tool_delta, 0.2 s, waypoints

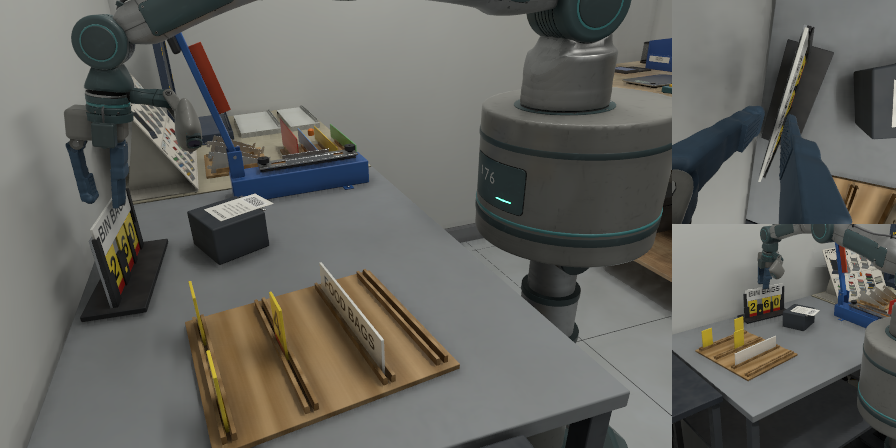R -392 282 744, -19 98 -4, 97 20 17, 26. Base. Camera 437, -3 43 90, 100 7 0

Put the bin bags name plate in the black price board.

R500521464500500500500 B500500500
